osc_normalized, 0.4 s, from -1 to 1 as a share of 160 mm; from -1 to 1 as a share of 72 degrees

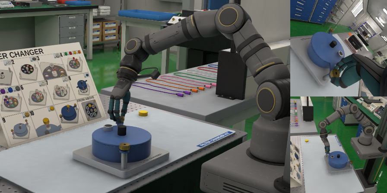R 501 133 100, 0 -1 -100, -13 99 -1, 19, tips 11 23 104, 20 55 105, 6 54 105. Base. Camera -423 1173 537, 60 -76 -26, -77 -63 4

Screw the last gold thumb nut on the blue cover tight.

[-0.003, -0.004, 0.000, -0.003, -0.002, -0.666, 0.91, 0.007, 0.002, 0.001, 0.000, 0.000, 0.000, 0.000, 0.000, 0.000, 0.000, 0.000, 0.000]
